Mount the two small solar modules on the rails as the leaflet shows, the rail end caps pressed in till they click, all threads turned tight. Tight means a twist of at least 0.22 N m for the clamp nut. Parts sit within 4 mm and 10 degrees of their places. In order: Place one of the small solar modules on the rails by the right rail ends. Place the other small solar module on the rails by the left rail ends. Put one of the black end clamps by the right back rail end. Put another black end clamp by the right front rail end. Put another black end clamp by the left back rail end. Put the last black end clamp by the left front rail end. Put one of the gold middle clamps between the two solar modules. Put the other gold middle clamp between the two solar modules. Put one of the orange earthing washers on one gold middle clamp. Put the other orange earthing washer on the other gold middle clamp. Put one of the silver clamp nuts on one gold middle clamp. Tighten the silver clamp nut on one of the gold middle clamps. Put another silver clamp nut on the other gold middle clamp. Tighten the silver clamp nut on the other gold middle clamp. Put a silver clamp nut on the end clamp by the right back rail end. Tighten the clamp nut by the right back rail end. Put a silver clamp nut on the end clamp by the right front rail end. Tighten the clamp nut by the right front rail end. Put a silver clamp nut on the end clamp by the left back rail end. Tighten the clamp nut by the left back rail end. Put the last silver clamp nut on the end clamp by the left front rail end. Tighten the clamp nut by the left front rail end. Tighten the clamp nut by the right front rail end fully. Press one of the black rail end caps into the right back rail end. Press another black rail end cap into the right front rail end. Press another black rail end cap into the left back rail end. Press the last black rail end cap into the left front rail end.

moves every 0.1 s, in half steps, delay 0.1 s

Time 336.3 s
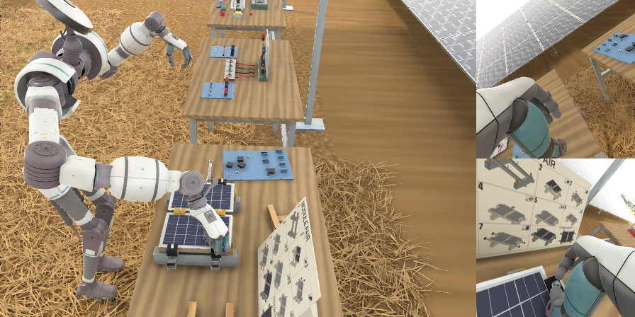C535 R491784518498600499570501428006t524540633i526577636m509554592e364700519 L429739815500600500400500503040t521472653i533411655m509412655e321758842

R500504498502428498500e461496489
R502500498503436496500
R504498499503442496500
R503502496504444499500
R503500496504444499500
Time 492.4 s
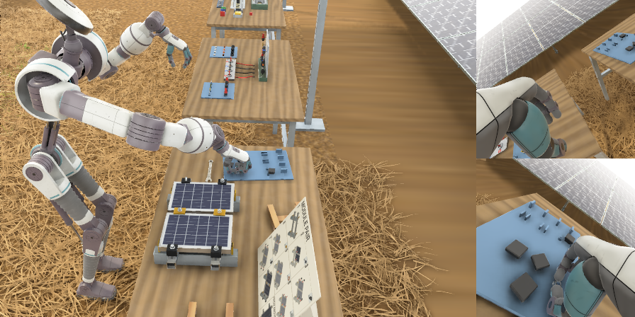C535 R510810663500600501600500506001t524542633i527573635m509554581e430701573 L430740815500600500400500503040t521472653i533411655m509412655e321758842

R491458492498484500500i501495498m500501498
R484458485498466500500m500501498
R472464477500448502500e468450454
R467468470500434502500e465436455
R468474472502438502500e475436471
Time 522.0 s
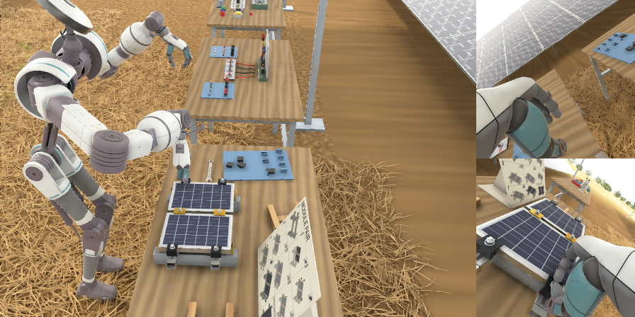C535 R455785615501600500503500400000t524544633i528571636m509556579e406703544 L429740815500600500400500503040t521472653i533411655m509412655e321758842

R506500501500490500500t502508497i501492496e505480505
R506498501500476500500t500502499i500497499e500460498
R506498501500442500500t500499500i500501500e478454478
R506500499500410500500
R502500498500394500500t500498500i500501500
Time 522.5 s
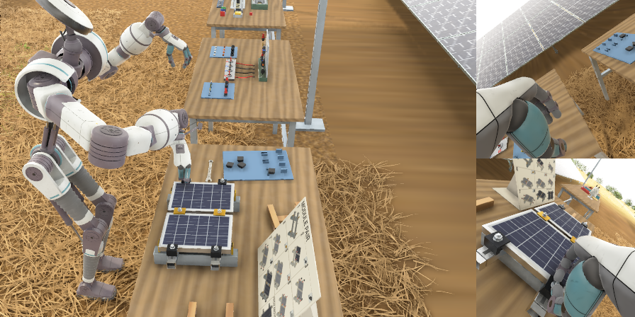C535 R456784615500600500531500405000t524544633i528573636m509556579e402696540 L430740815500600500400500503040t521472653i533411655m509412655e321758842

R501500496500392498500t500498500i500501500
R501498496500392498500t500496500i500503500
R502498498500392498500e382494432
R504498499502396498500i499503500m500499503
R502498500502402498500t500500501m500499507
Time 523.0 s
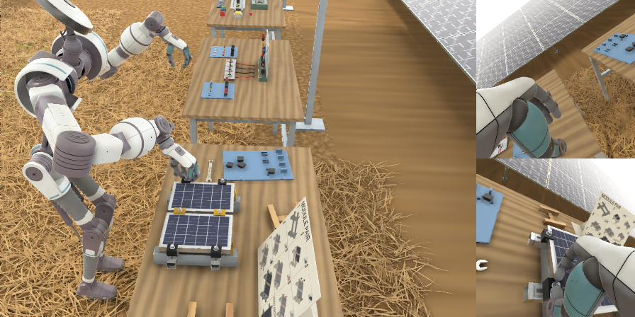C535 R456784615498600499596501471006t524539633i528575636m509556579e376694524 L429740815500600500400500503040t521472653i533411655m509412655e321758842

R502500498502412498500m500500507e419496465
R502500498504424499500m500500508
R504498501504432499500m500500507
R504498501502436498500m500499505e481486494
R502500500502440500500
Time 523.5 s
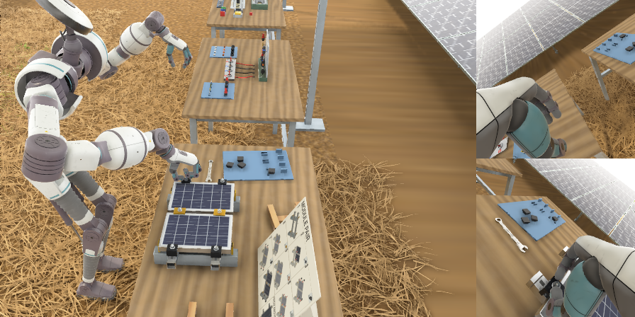C535 R457784615500600499591501542006t524540634i527577636m509555591e364692519 L429740815500600500400500503040t521472653i533411655m509412655e321758842

R502500502502444500500m500500501
R502500502502446500500
R502500500502446500500
R502498500502444502500e517514505
R502500500500442502500e519534506
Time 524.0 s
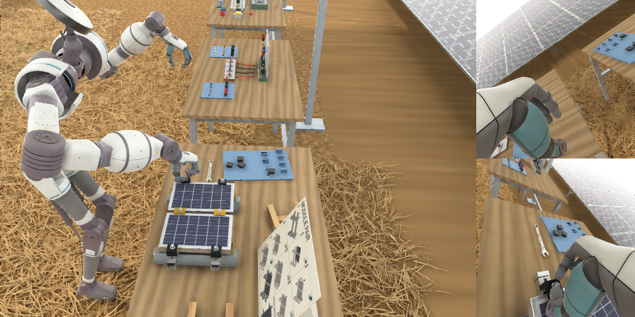C535 R457784615500600499559500580006t524540634i527577636m509555592e366691520 L429740815500600500400500503040t521472653i533411655m509412655e321758842

R502500502500442502500
R502500502502438500500
R500502502500428502500
R500502502500416502500
R499500504500406502500e584508542
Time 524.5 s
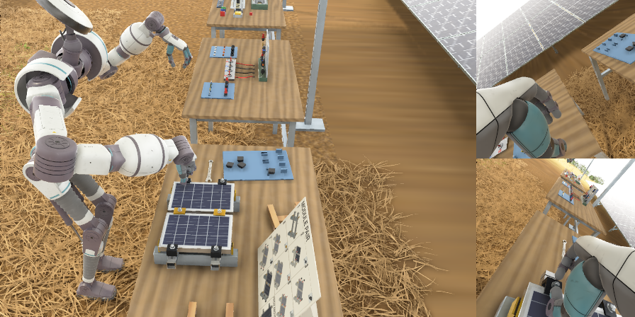C535 R457784616500600500505500600006t524540634i527577636m509555592e377697524 L429740815500600500400500503040t521472653i533411655m509412655e321758842

R499502504498396502500
R500500502498390502500e599500559
R498500502498390502500
R500500502496390501500e591492567
R498504502494390501500t500501500i500499500
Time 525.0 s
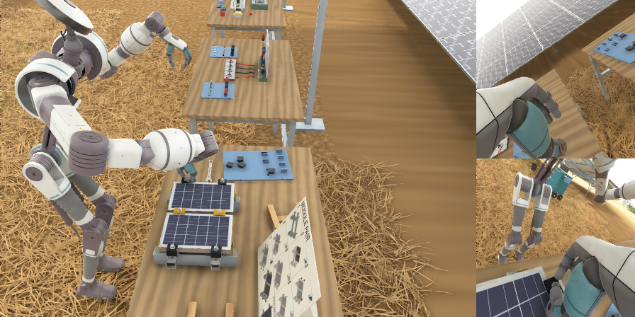C535 R456784616501600502422499563006t524540634i527577636m509555592e399698538 L430740815500600500400500503040t521472653i533411655m509412655e321758842

R498504500494410501500t500504500i500495500e563488554
R498504500496438501500t499505500i500494500
R500498498496478499500t500499500i501494500
R500502498496514499500t500500499i500499499
R501502496498552500500t501505497i501495496m500500499e474502477
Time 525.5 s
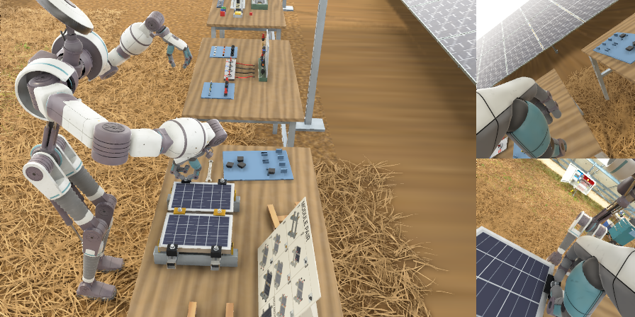C535 R456785617500600501401500514002t524541634i527572637m509555592e407697545 L430740815500600500400500503040t521472653i533411655m509412655e321758842

R503502496500586500500t501510496i501492495m500499496
R503500496500604500500t502513494i502489494e433504445
R503502496500610500500t502511495m500500496
R501502496502610500500i502488494m500500496e410502437
R501502494502610498500m500500496
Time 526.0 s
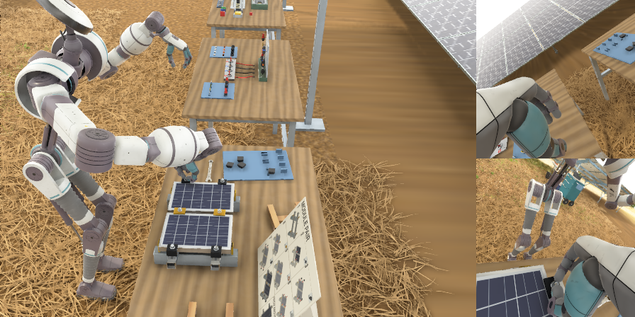C535 R457785616500600499441501581000t523543633i527571635m509554588e391697532 L430740815500600500400500503040t521472653i533411655m509412655e321758842

R499502496502606498500t503512495m500500496e404494446
R499502496502598498500
R497502495502588498500m500500496
R496504497502576498500
R496504499500566498500e449490479
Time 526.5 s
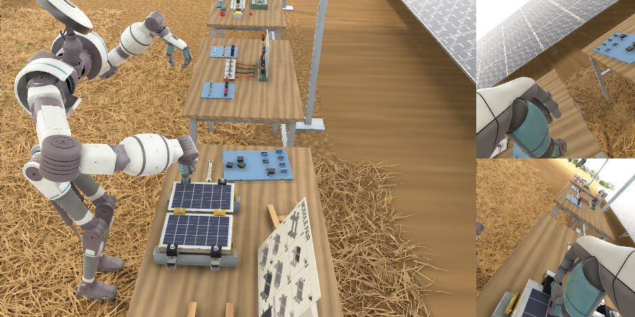C535 R458785616499600499517501598000t524543633i527571635m509554582e374696523 L429740815500600500400500503040t521472653i533411655m509412655e321758842

R496504499500562498500m500501498
R496504499500560498500
R494504499500558498500
R494504501500558498500
R496504501500558500500
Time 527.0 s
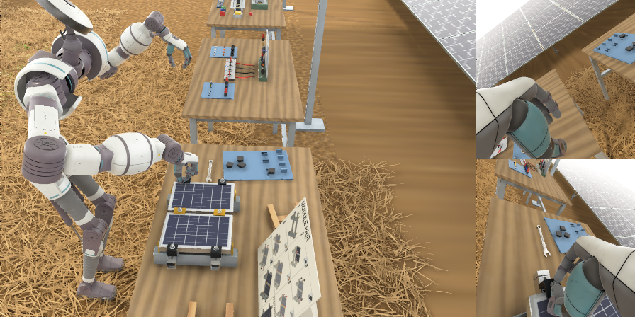C535 R458785615499600500567501574000t524543633i527571635m509555579e364695519 L429740815500600500400500503040t521472653i533411655m509412655e321758842

R496504501500560500500
R496504501500562498500
R495504503500564498500
R497504504500570498500
R497504504498582498500e557508521
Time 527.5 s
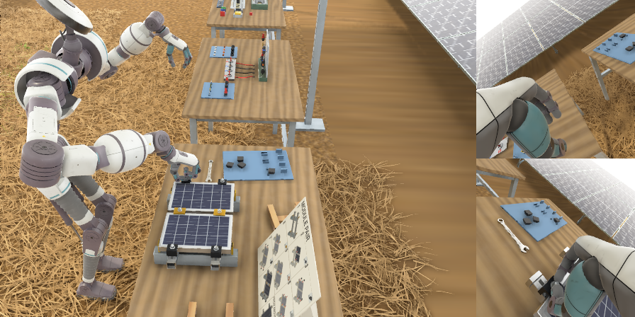C535 R457785614499600501596501528000t524543633i527571635m509555579e363698519 L429740815500600500400500503040t521472653i533411655m509412655e321758842

R497504504498590500500
R497502506500598500500
R497504506500606500500e614516557
R499504506498610500500
R499502508496610501500e620522577
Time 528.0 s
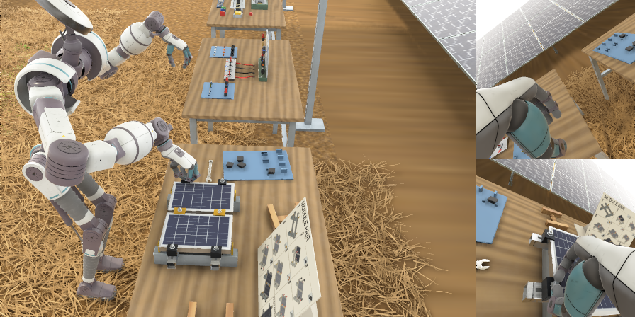C535 R456785614500600502586501449000t524543633i527571635m509555579e382701527 L429740815500600500400500503040t521472653i533411655m509412655e321758842

R501502508498610502500e604528576
R501504508498602502500e589514569
R503504507498578502500e566494553
R503502505496550501500e546484539
R504502503498524502500
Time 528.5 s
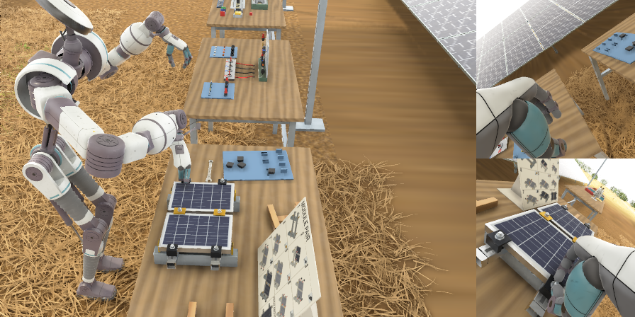C535 R455785615500600501509501400000t524544633i527571635m509555579e406704544 L429740815500600500400500503040t521472653i533411655m509412655e321758842

hold
hold
Rt503510495i502489494e505492505
R504500503498490500500t501505498i501494497e506476503
R506498503498476498500t499500500i500500501e499462496
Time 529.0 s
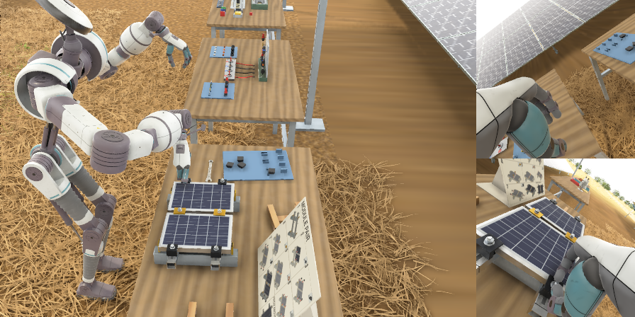C535 R455785615500600500504500400000t524544633i527571635m509555579e407701545 L429740815500600500400500503040t521472653i533411655m509412655e321758842

R506498501500442498500t500499500i500501500e476460477
R506498499500410500500
R503500496500394500500t500498500i500501499
R501500496500392498500t500498500i500501500
R501498496500392498500t500496500i500503500
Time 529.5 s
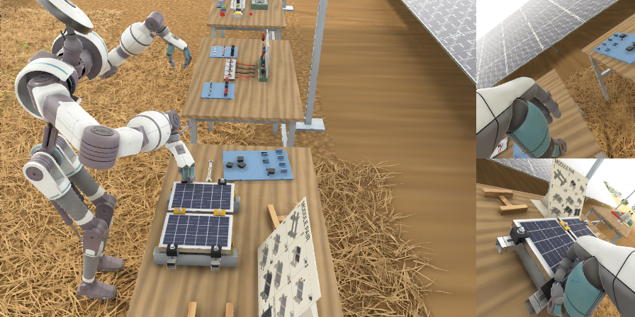C535 R456785615499600500565501424002t524542633i527573636m509555579e393695533 L430740815500600500400500503040t521472653i533411655m509412655e321758842

R502498498500392498500t500496500e381496430
R504498499502396498500t500498500i499503500m500499503
R502498500502402498500m500500507e397492451
R502498498505412497500i500501500m500498509
R502498500504422499500t500501501m500500508
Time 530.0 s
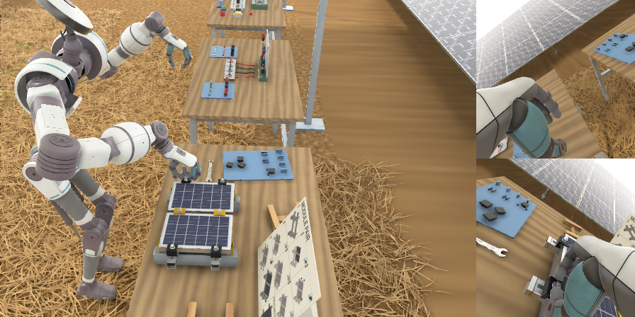C535 R456785615498600498600502497007t524539633i526577636m509554582e372694522 L429740815500600500400500503040t521472653i533411655m509412655e321758842

R502500500502430500500m500500506e466490488
R504500501502436500500m500501504
R504500501502440500500
R502500500502444500500e506480503
R502498500502446500500
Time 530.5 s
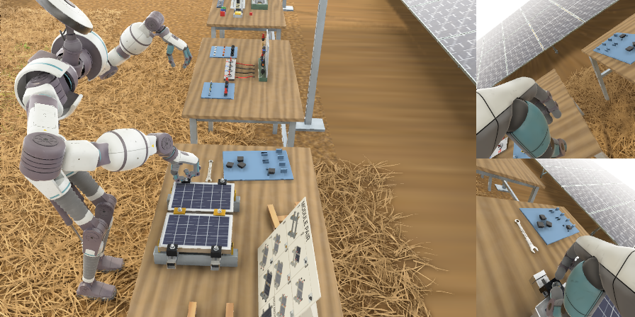C535 R457785615499600499583501556006t524540634i527577636m509554592e364692519 L429740815500600500400500503040t521472653i533411655m509412655e321758842

R502498500502446500500e513496504
R502500500502444500500e515518505
R502500500502442500500e517534505
R502500502502442500500m500500501
R500500502500438502500
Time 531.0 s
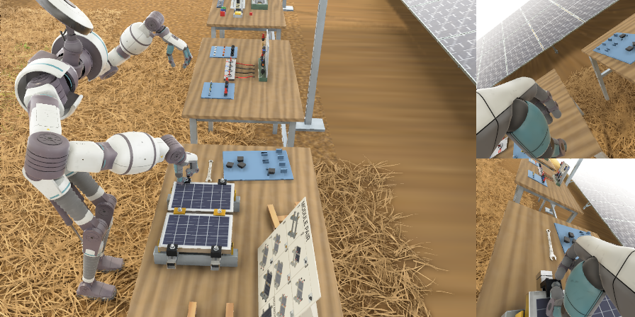C535 R457784615500600500546500589006t524540634i527577636m509554592e368693520 L429740815500600500400500503040t521472653i533411655m509412655e321758842

R499500504500428502500
R501500504500418502500
R502502502500406502500
R500500502498396502500e594506552
R500500502498390502500
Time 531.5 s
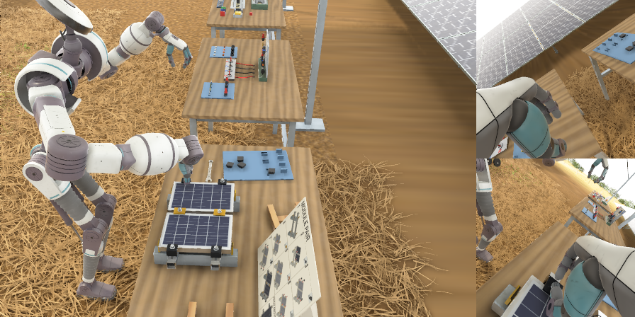C535 R457784616500600500479500598006t524540634i527577636m509554593e381697527 L429740815500600500400500503040t521472653i533411655m509412655e321758842

R500500502496390501500e596496564
R498504502496390501500e591492567
R498504502496390499500i500499500
R498504500496408501500t500504500i500495500e563492554
R498502498496438501500t500505500i500495500
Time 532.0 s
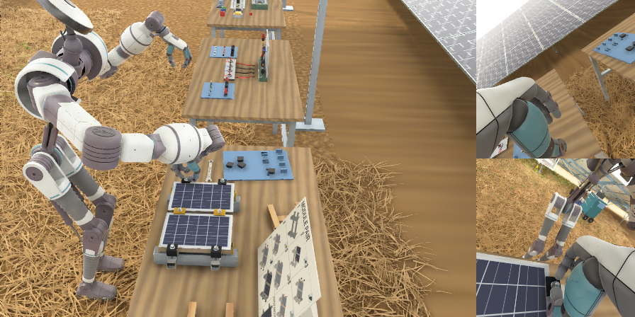C535 R456785617501600502404500528005t524540634i527577636m509554593e406697544 L430740815500600500400500503040t521472653i533411655m509412655e321758842

R500500498496478501500t500500499i500495500
R500502498496514499500t500498499
R501502496496554499500t501503498i501496498m500500499e474502477
R501500496498586500500t501509497i502493496m500499496
R503500496500604500500t501513495i502489494e431504443
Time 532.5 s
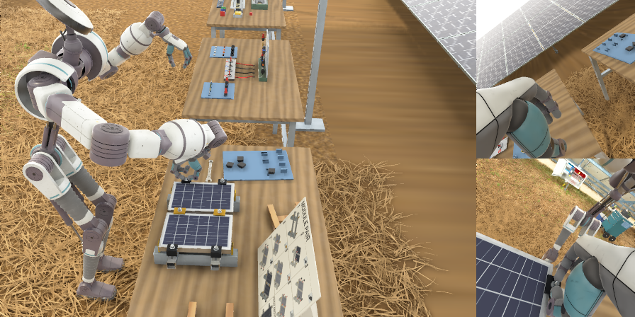C535 R456785617500600499406500535001t524542633i527572636m509554592e403697541 L429740815500600500400500503040t521472653i533411655m509412655e321758842

R503502496502610500500i502489493m500500496
R503502496502610498500t502512495i502488493m500500496e408504437
R503502496502610498500m500500496
R501502496502604498500m500500496e404492446
R499502496502598498500m500500496
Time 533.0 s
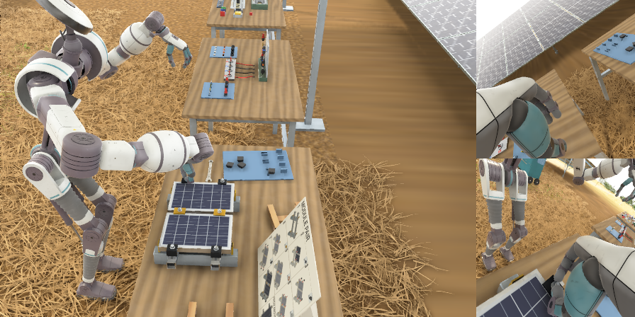C535 R457785616499600499467501594000t523543633i527572636m509554586e386698529 L429739815500600500400500503040t521472653i533411655m509412655e321758842

R499502496502590498500
R498502498502576498500t503512495i502489494m500500496e438490473
R498502498500566498500
R498502498500562498500
R496502499500560498500m500502498
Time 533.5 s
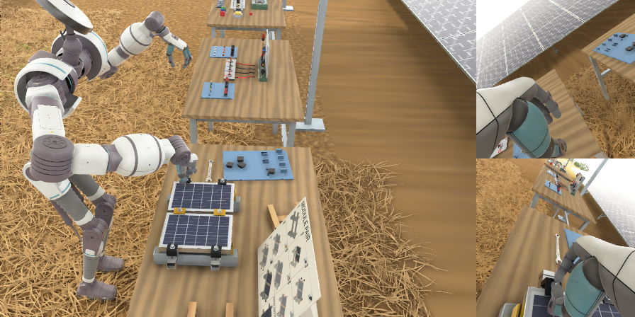C535 R457785615499600499540501592000t523543633i527571635m509554580e369695521 L429740815500600500400500503040t521472653i533411655m509412655e321758842

R496504499500558498500
R496504499500558498500
R496504499500558498500
R498504500500560498500
R498504502500562498500
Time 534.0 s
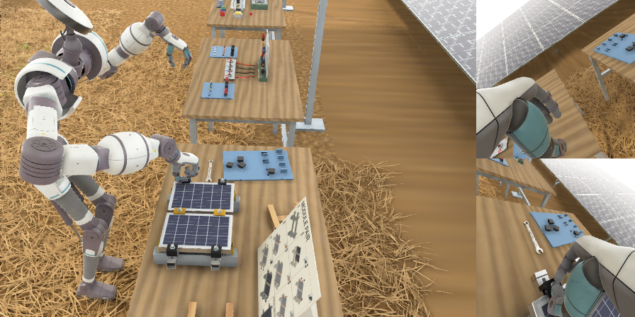C535 R457785615499600500584501554000t523544633i527571635m509556578e362697519 L429740815500600500400500503040t521472653i533411655m509412655e321758842

R498502502500564498500
R498502502500570498500
R498502502500578500500e551508519
R498502502500586500500
R497502504498596500500
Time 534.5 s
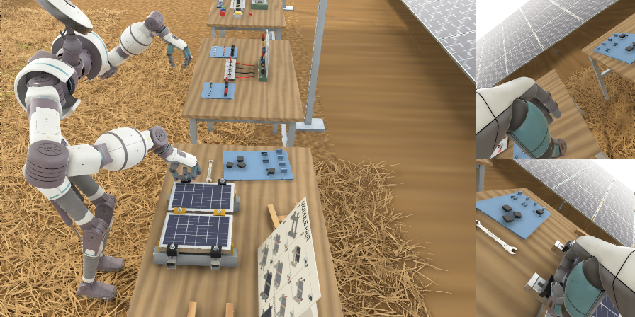C535 R456785614499600501600501494000t524544633i527571635m509556578e371700522 L429740815500600500400500503040t521472653i533411655m509412655e321758842

R497502504498606500500e614514555
R499502506498610500500
R499502506498610500500e615518572
R499502506498610502500
R499502506498604502500e589520571
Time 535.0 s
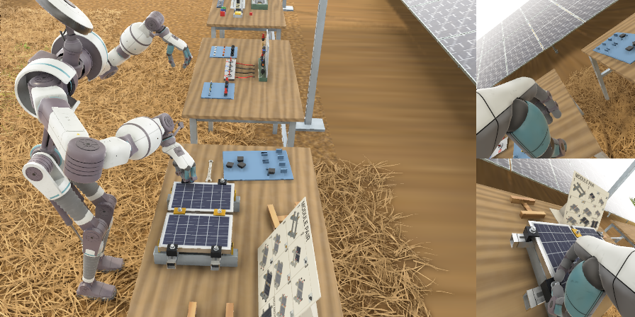C535 R456785615501600502553501415000t523544633i527571636m509556578e397705537 L429740815500600500400500503040t521472653i533411655m509412655e321757842

R499502506498580502500e567498555
R501502504496554501500e548480539
R502502502498528502500
hold
hold
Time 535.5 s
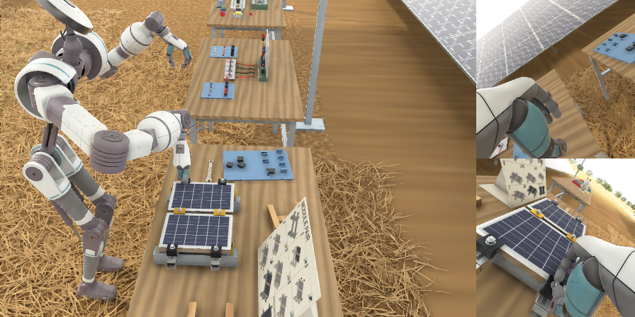C535 R455785615500600501504501400000t521544633i527571635m509556578e406703544 L429740815500600500400500503040t521472653i533411655m509412655e321758842

hold
R504500503498492500500t505509496i502491496e504482501
R504498503498480500500t502503499i501497499e500468498
R506496501500454500500t500499500i500501500e486460487
R506498499500428500500e465462469
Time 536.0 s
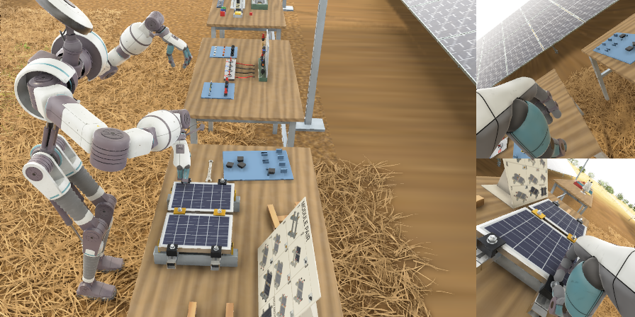C535 R455785615500600500513500401000t522544633i527572636m509556578e406698543 L429740815500600500400500503040t521472653i533411655m509412655e321758842

R502500498500414500500t499498500
R500500498500410498500i500501500
R500498498500408498500t500496500i500503500
R503498496500406498500t501494500i499507500m500499504
R504498499502406498500t502491501i499510499m500498508
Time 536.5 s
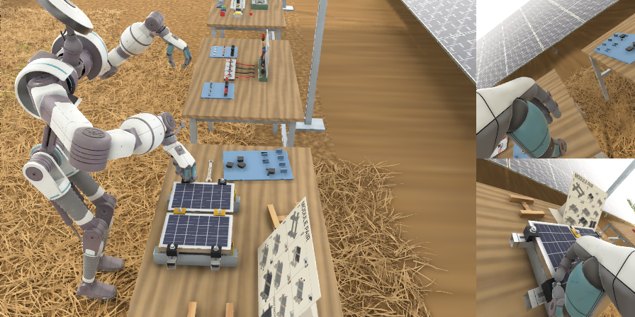C535 R456785615499600499579501439005t521540633i527575636m509556578e388695530 L429740815500600500400500503040t521472653i533411655m509412655e321758842

R502498498502412498500m500498509e400496447
R500498498503440496500t502496500i499504500m500500509
hold
Rm499501504
hold
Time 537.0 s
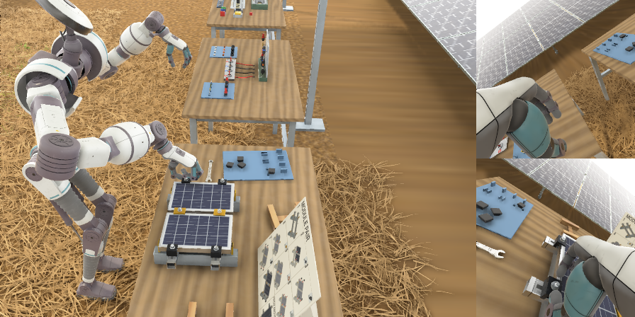C535 R456784615500600500599500486016t524533633i525584635m509554591e374694523 L429740815500600500400500503040t521472653i533411655m509412655e321758842

hold
R500500500500500500500m500500501
R500500500500488500500t500503500i500497500
R500498502500462500500t500505500i501495500
R500496502500442500500i501495500e453492481
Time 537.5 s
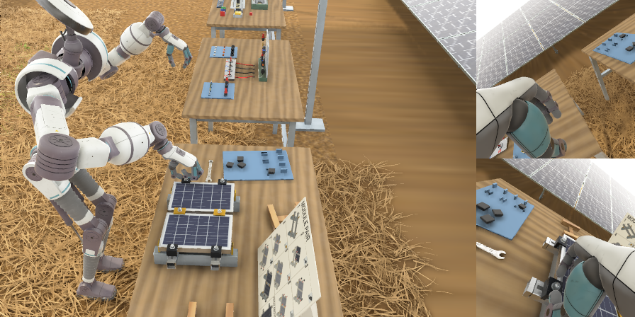C535 R457784615500600500599500489016t524533633i526583635m508555593e373694522 L429740815500600500400500503040t521472653i533411655m509412655e321758842

R500496500500434500500
R502498498500446500500i500496500
R502502500502470500500t500501500i500495500
R502500500t500496500i500495500
Ri501495500
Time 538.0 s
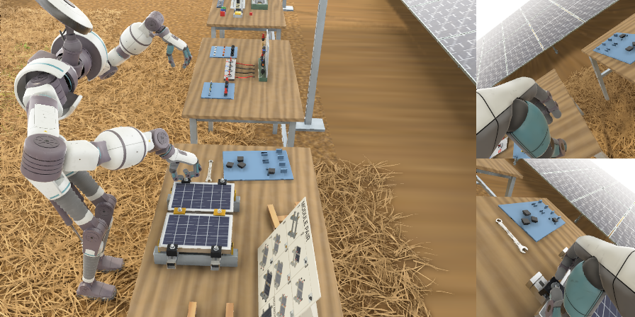C535 R457784615500600500594500533007t524538633i526575635m508555593e364693519 L429740815500600500400500503040t521472653i533411655m509412655e321758842

Ri501495500
Ri501495500
Ri500495500
Rt500502500i500498499
Rt501509497i502492495m500500497
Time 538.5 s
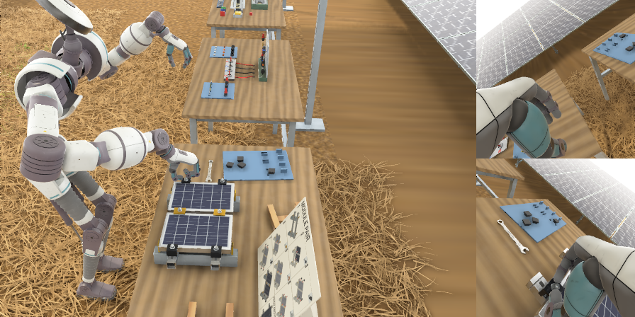C535 R457784615500600500594500533008t524534633i527570636m508555593e364693519 L429740815500600500400500503040t521472653i533411655m509412655e321758842

Rt502517493i504485490m500499496
Rt503522490i505479485m500500496
Rt502515493m500500496
Rt502519492i505476485m500500496
Rt502519491i505476484m500500496
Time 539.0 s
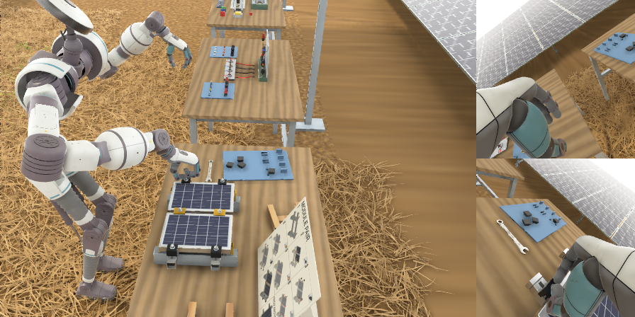C535 R457784615500600500594500533000t525543631i527569636m508555587e364693519 L430740815500600500400500503040t521472653i533411655m509412655e321758842

Rm500500496
Rm500500496
Rm500500496
Ri505476482m500500497
Rm500501497
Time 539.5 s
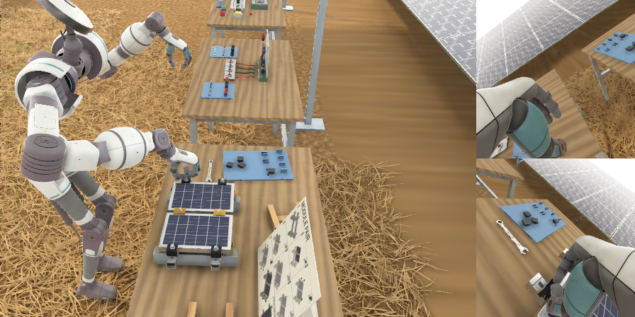C535 R457784615500600500594500533000t525544632i528568637m508555581e364693519 L430740815500600500400500503040t521472653i533411655m509412655e321758842

hold
R496504499500508500500
R494504499500526500500
R494504499500540500500
R494504497500546502500e527500509
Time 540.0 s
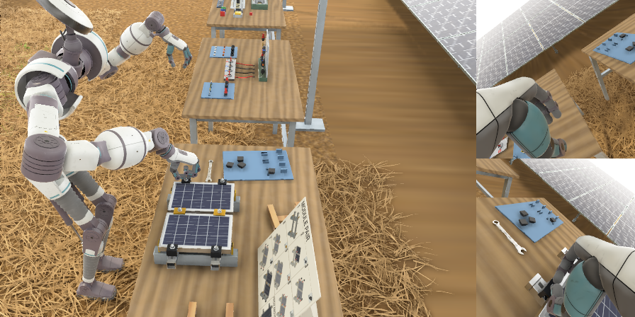C535 R457784615500600500598500522000t524544632i528568637m508555578e366694520 L429740815500600500400500503040t521472653i533411655m509412655e321758842

R495504495500548502500
R493504495500548500500
R491504492500548500500
R491504492500548500500e542500518
R490504490500548502500t507518489e543500520
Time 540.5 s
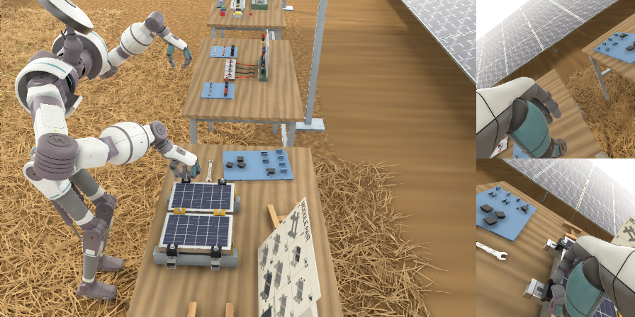C535 R457784615500600501598500481000t521544632i528568637m508555578e376694524 L430740816500600500400500502040t521472653i533411655m509412655e321758842

R488504490500550502500e545502522
R488504490500550502500e546502525
R486504489500548502500t506518490e544502524
R483504491500540502500e537504521
R484504489498524502500
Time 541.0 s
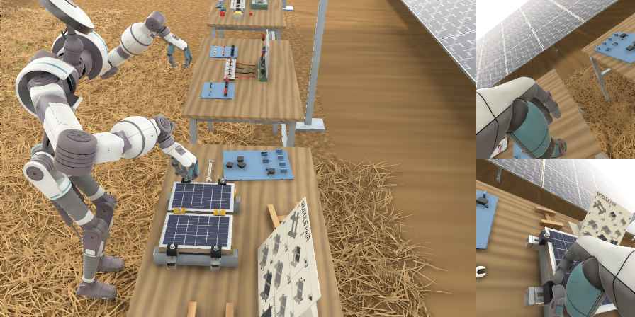C535 R457784615500600501584500446000t521544631i528568637m508555578e386694529 L430740816499600500400499502040t521472653i533411655m509412655e321758842

Ri504476483
hold
hold
Rt504510495i502486491
Rt500501499i500499499
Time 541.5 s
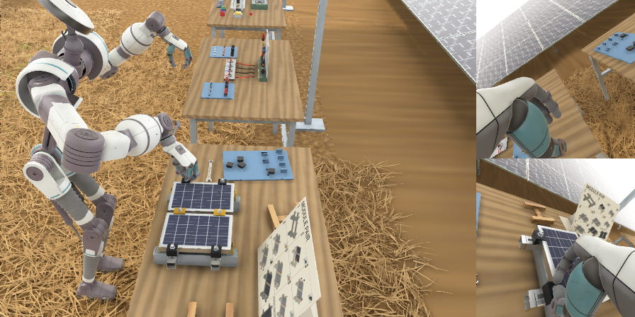C535 R457784615500600500578500438000t520544631i528568637m508555578e390695531 L430740816500600500400500503040t521472653i533411655m509412655e321758842

Rt500499500i501500500
Ri500501500
R485502491t500498501i500500499
Rt500498500i500500499
Rt500495500i500504500
